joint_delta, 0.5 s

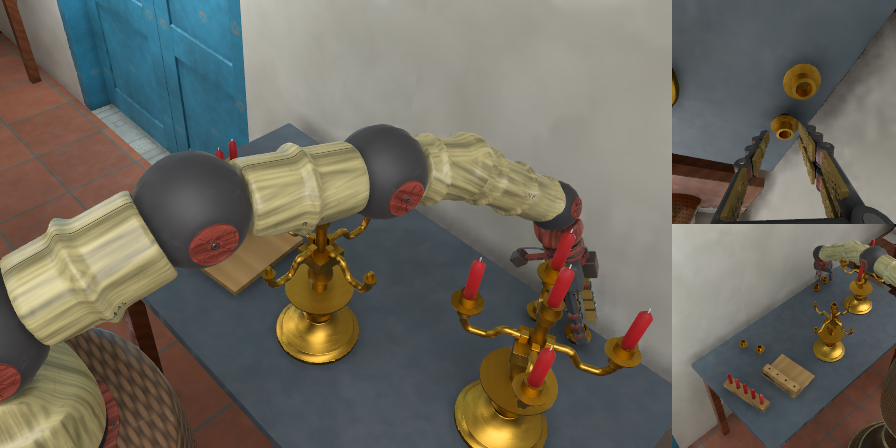R joints 9 74 15 36 -32 42 73, 889 -229 792, 21 -39 -90, 87 49 -1, 47. Torso joints 294. Base. Camera 64 -450 1700, 48 53 -70, 77 -64 4

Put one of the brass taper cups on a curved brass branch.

R498499502500493499507453 B500500500
